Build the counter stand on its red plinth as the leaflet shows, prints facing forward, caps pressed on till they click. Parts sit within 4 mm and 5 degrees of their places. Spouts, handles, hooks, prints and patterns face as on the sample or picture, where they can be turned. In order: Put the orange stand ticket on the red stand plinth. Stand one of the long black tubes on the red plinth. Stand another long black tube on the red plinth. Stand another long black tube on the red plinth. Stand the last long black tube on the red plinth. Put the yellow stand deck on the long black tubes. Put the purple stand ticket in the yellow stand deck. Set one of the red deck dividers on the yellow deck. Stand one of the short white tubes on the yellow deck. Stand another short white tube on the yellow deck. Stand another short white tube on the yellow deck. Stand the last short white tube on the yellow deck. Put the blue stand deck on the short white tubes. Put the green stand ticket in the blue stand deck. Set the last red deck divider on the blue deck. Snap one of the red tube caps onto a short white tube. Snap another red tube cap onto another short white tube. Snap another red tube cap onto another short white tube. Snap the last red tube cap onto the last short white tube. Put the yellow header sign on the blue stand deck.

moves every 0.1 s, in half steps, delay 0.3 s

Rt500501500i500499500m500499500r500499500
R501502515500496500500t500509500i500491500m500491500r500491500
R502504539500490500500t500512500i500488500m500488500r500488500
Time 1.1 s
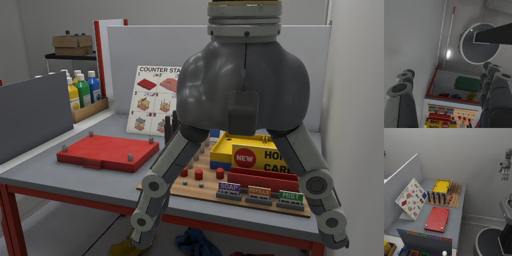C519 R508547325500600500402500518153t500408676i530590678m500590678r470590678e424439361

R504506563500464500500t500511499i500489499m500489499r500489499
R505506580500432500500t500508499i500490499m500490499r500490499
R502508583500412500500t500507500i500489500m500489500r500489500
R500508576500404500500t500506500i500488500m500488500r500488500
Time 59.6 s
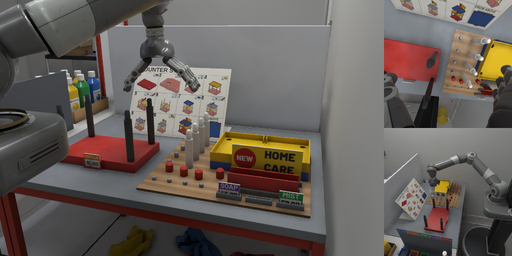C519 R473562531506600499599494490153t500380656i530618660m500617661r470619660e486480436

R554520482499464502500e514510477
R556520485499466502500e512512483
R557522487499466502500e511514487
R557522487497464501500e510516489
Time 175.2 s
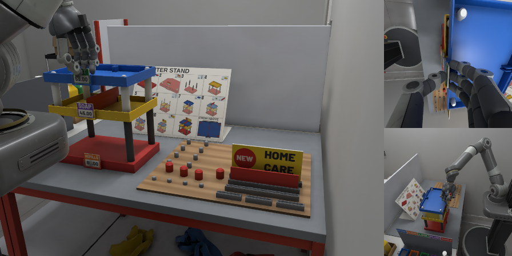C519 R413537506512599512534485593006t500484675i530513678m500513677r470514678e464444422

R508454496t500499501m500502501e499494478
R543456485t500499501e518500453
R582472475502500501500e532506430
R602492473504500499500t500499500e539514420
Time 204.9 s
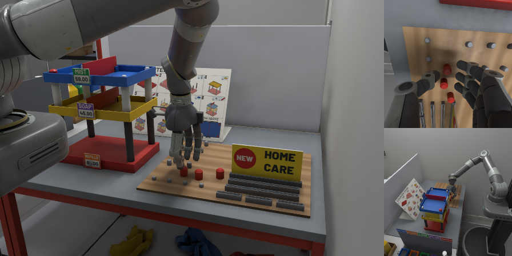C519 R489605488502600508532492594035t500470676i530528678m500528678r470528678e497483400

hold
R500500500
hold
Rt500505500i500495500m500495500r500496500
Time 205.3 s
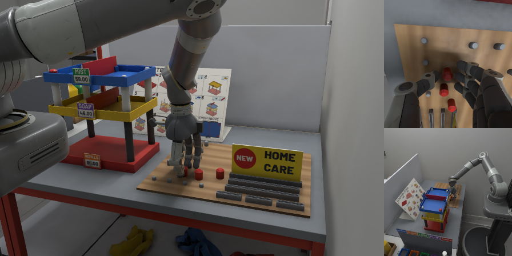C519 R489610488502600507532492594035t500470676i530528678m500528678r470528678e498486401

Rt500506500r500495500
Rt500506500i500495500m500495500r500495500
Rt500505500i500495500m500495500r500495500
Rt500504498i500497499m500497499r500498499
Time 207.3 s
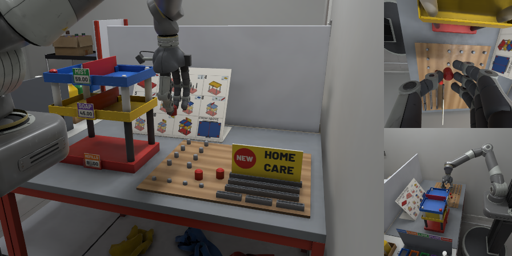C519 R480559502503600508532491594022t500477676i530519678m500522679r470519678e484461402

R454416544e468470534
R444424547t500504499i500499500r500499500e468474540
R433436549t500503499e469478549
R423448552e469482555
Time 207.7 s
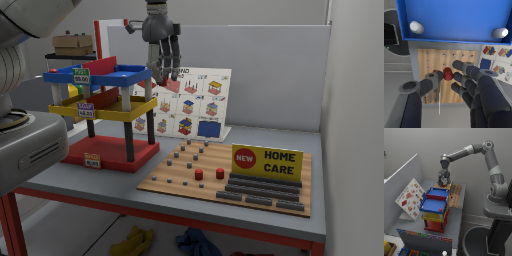C519 R471539511503600508532492594021t500478676i530518677m500522678r470519677e477453408

R418460555t500502499i500501500m500496499r500501500e468488559
R416468556e466494563
R414474556t500501499e468498565
R413478558t500502499e465500568
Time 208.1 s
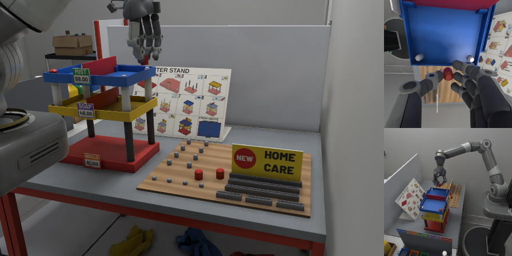C519 R455527522503600508532492594021t500478676i530518678m500522678r470519677e470449420

R413482559t500504499i500499500m500495499r500499500e462504570
R413484559t500507498i500498499m500494498r500498499e458508570
R411492559t500508498i500497499m500493498r500497499e456512570
R411500557t500507498r500498500e455516571
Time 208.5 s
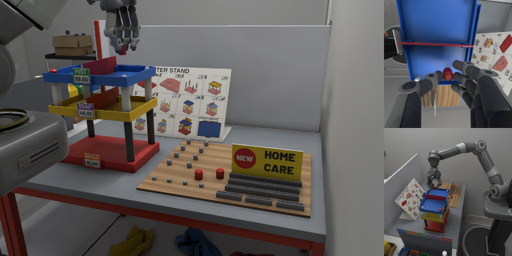C519 R435522535503600507532492594022t500477676i530519678m500522678r470520677e462449435

R411506557t500505498i500499500m500494498e453522571
R411512557t500503499i500501500r500501500e449526570
R414524556t500501500i500502501m500495499e448530567
R422532552r500502501e450532561
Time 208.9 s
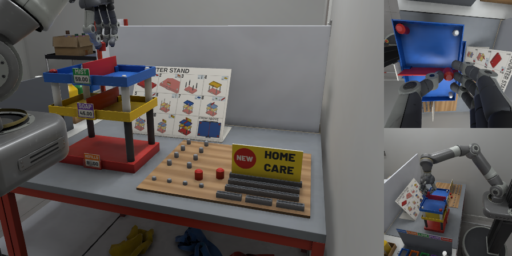C519 R415521548503600507533492594021t500479676i530516677m500523679r470517677e451453452

R448538535t500501500e471530543
R473538516m500496499r500502501
R494524504i500501500
Rt500501499
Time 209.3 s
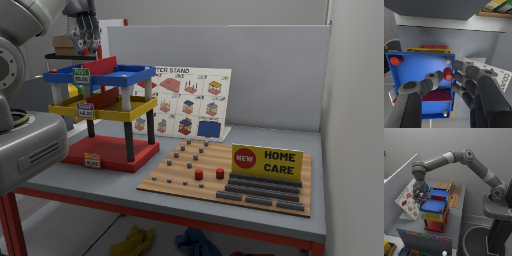C519 R399528559503600507532493594021t500478676i530518678m500522679r470519678e441460465

Ri500501500m500497499
hold
hold
R503512499t500504499i500499500m500495499r500499500
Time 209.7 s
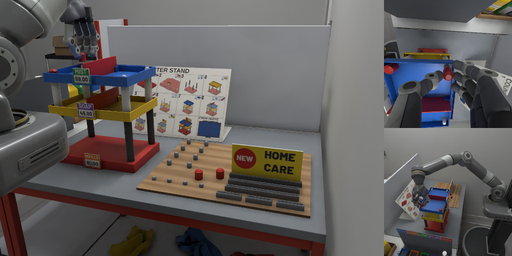C519 R398531560503600508532492594022t500477676i530519678m500522679r470520678e441461466

R503526499498500499500t500505499
R503530499m500495498r500498499
R500526500
R499514497t500503499r500500499
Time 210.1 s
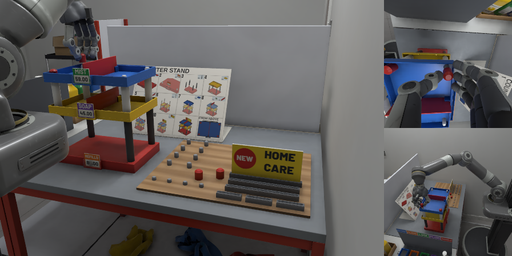C519 R398534559503600507532492594021t500478676i530518678m500522679r470519678e441462467

Rt500502499m500496499r500501500
R500500500t500501500i500501500
Rr500501501
Rm500497499
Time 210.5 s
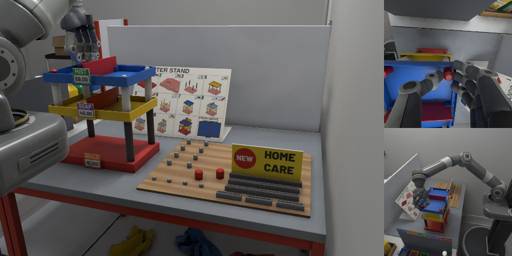C519 R398537559503600507532492594021t500478676i530518678m500523678r470519677e442463467

Rt500501500i500499500m500499500r500501500
Rt500500499i500501500m500501500
Rt500498500i500502500m500503500r500502500
Rt500497500i500504500m500504500r500504500
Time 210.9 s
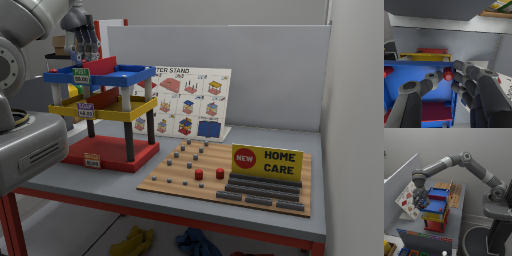C519 R398537559503600507532492594022t500477676i530519678m500522679r470519677e442463467

Rt500496500i500504500m500504500r500505500
Rm500502500r500505500
Ri500502500r500505501
Rt500498500i500502500
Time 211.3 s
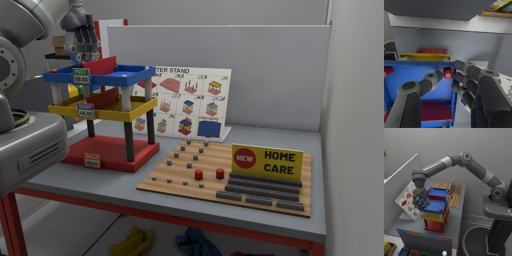C519 R398537559503600507532492594029t500475676i530522678m500526679r470521677e442463467

Ri500502500r500501501
R500498500
R501486503496500501500
R501474503492500504500r500501500
R499480502i500501500m500499499
hold
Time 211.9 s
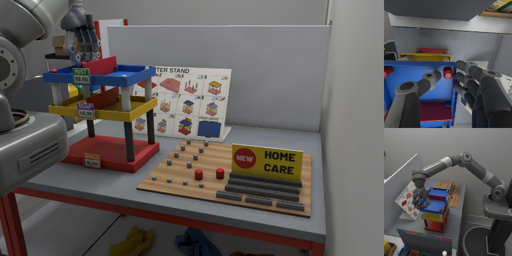C519 R398537559503600506532493594032t500472676i530525678m500527679r470525678e441463468

R500500500r500501500
hold
Rt500505499i500496500m500496500r500497500
Rt500506499r500496500
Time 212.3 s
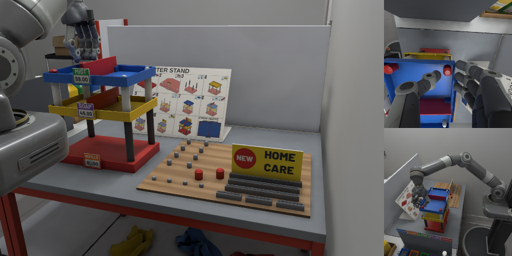C519 R398533560501600504532496595031t500472676i530526678m500526678r470525678e440463468

Rt500505500i500496500m500496500r500496500
Rt500505500i500496500m500496500r500496500
Rt500504500i500496500m500496500r500496500
Rt500505500i500496500m500496500r500496500
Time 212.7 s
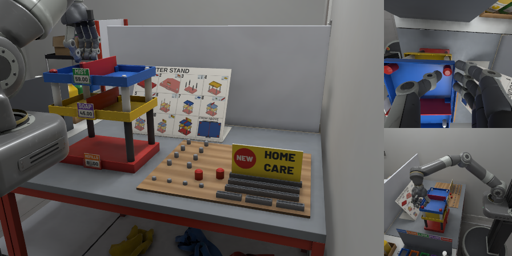C519 R398533560501600504532496594024t500476676i530523678m500523678r470523678e440463468

Rt500505500i500496500m500496500r500496500
Rt500504500i500496500m500496500r500496500
Rt500505500i500496500m500496500r500496500
Rt500504500i500496500m500496500r500496500
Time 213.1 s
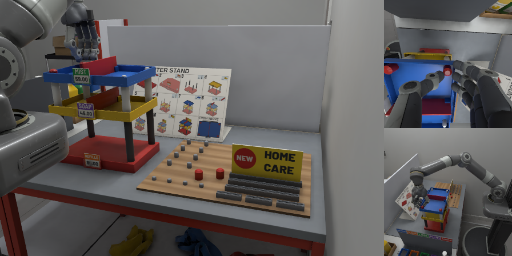C519 R398533560501600504532496594015t500481676i530518678m500518678r470518678e440463468

Rt500504500i500496500m500496500r500496500
Rt500504500i500496500m500495500r500496500
Rt500504500i500496500m500495500r500496500
Rt500504500i500495500m500495500r500496500
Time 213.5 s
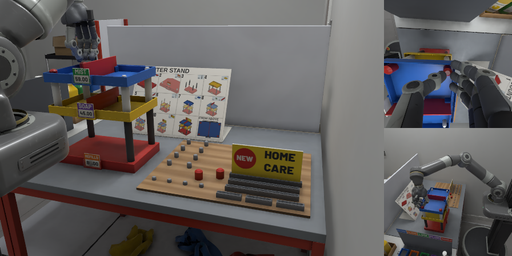C519 R398533560501600504532496594005t500486676i530514678m500514678r470514678e440463468

R500502500t500501500i500501500m500499500r500501500
R500512500t500508497i500496499m500495498r500496499
R500524500t500504499i500499500m500497499r500498500e510514508
R500530500t500503499i500499500r500499500
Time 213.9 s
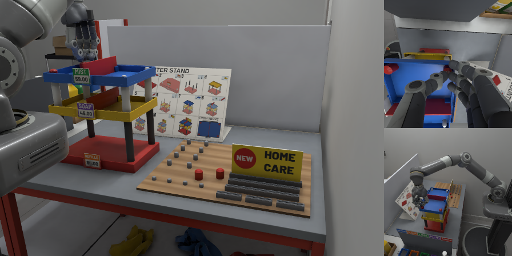C519 R398533560501600504532496594000t500489676i530509678m500510679r470509678e440463468

R502538501t500504499i500499500m500496499r500499500
R501538503t500504498
R501538503496500501500
hold
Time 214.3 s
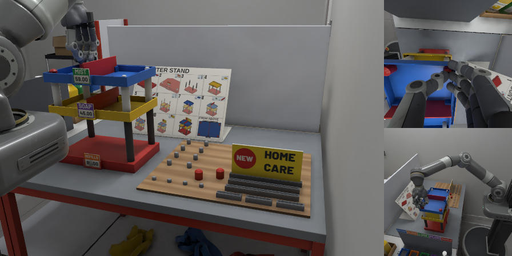C519 R398535560501600505532495594000t500491675i530508678m500511678r470508678e441464469

hold
hold
hold
hold
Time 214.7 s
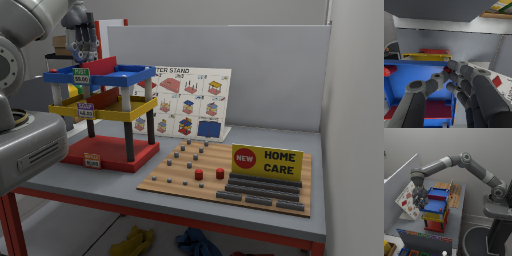C519 R398535560501600505533495594000t500491675i530507677m500512677r470507677e441464469

R501512503
R506488500t500498500i500505500m500500501r500505500
R528462484t500487501i500514501m500510501r500514501
R555440461t500480501i500520501m500517500r500520501e532464454
R575448447t500482501e549462441
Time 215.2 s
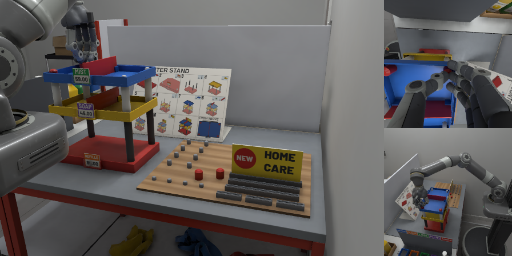C519 R398535560501600503532497595000t500490675i530508677m500511678r470508677e440464468

R583470446500500500500e554466434
R588488445i500504500e552472431
R589494443e551476430
R589498441500500500500e548480432
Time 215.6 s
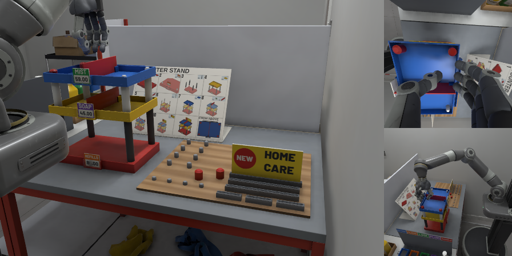C519 R413525550501600504532496594032t500472676i530526678m500527678r470527678e450456456

R590504444e544486430
R589510443e541490434
R588514445e537492434
R588520445e535496434
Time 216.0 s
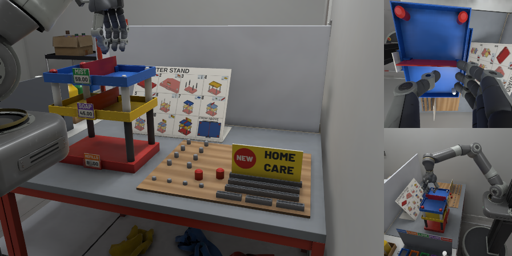C519 R433524537501600505532495595035t500470676i530528678m500528678r470528678e461451439

R587522442501500498500e534500435
R586524444e532504437
R584530444e528506440
R579540446e529510444
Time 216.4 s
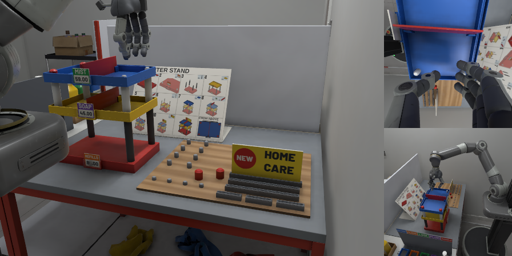C519 R453528524501600505532495595035t500470676i530528678m500528678r470528678e470450424

R573552446e528516448
R563566449e528522453
R554576453e530526460
R547582454501500498500e531528464
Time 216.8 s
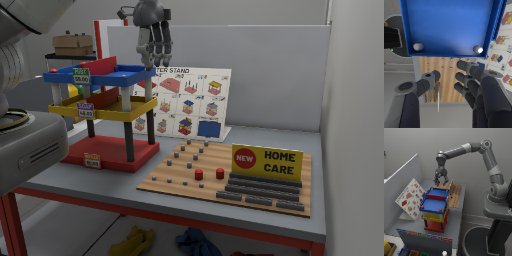C519 R471537512501600505532494595035t500470676i530528678m500528678r470528678e476453411

R544584456
R542586455
R542586455502500501500
R542586457e530540468
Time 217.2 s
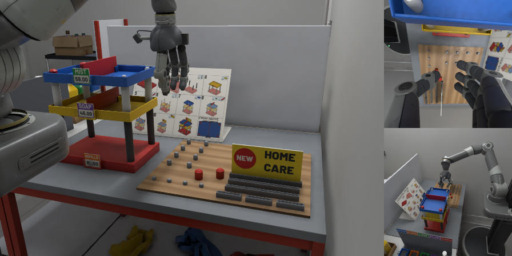C519 R481553503502600506532494595035t500470676i530528678m500528678r470528678e481457404

R542586457e528542472
R542586457501500498500e525542475
R539586458e523542476
R536588461e523544482
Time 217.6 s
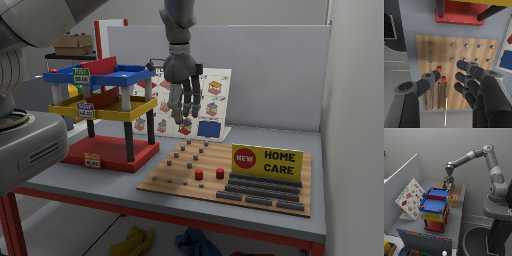C519 R491575492501600507532493594035t500470676i530528678m500528678r470528678e489467396

R532588468e523544489
R522572480e518538496
R510552489
R501526496
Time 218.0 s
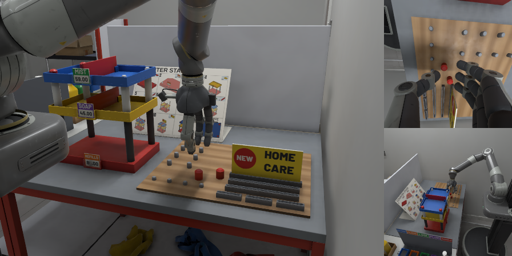C519 R499594483502600507532493595035t500470676i530528678m500528678r470528678e494478392

R500506500
R500500500
hold
hold
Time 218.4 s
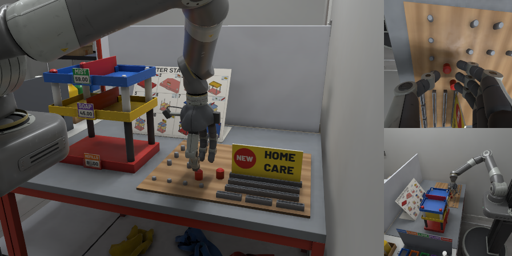C519 R501602482502600507532493594035t500470676i530528678m500528678r470528678e496481393

R500516500
R500534500502502501500
R499540502
R500534500
R500520500
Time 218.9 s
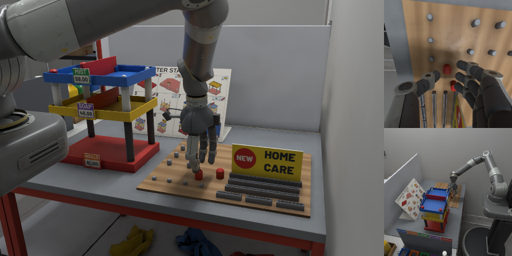C519 R501605482502600507532492594035t500470676i530528678m500528678r470528678e497484393

hold
hold
hold
Rt500505500i500494500m500494500r500494500
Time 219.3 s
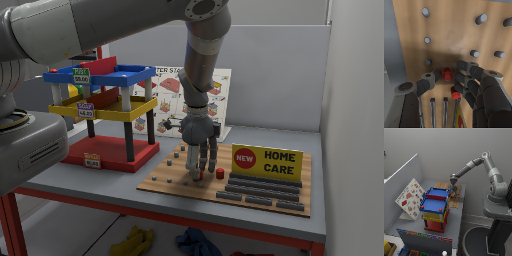C519 R501610482502600508533492594035t500470676i530528678m500528678r470528678e498486395

hold
Rt500505500i500494500m500494500r500494500
Rt500502500i500499500m500499500r500499500
Rt500505499i500497499m500497499r500497499
Rt500510497i500494498m500495498r500494498
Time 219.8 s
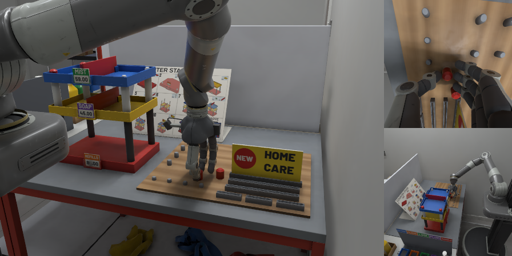C519 R501610482502600508533492594025t500474676i530523678m500522678r470522678e498486395

Rt500514494i500492497m500492497r500492497
Rt500513495m500491497
R500490500t500510497i500496499m500489497r500496499
R500474500t500507498e495488490
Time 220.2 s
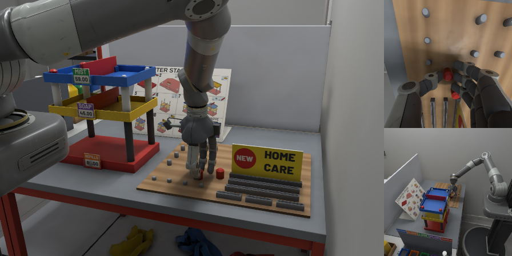C519 R501610482502600508533492594021t500479675i530517677m500523678r470517677e498486395

R496454501m500487496e491478489
R489440503t500505499i500500501m500490498r500500501e485462487
R478426508t500503500i500502501m500491498r500502501e481456494
R466416514t500501500i500503501m500492498r500503501e477450494
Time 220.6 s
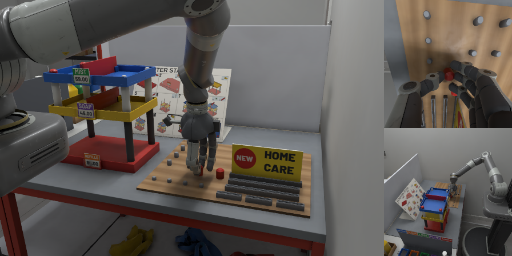C519 R500605482502600508533492594020t500481674i530513676m500524679r470513676e497483393

R459410516t500501500i500503501m500493498r500503501e473446497
R454410516t500500499i500503501m500494498r500503501e471448499
R452412518t500499500e470450501
R449412519i500502501r500502501e470452503
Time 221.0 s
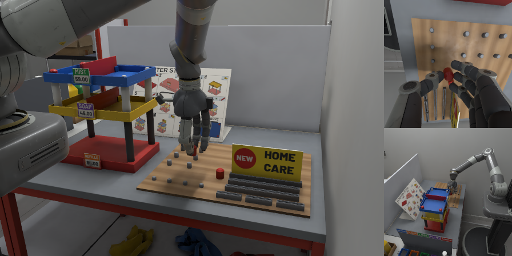C519 R494586485502600508533492594021t500479675i530516677m500523679r470515677e492472391

R449412519t500501500e470456503
R452412518t500503499i500501500m500495499r500500499e470460503
R452412518i500499500r500499500e470460503
R451414520e469462504
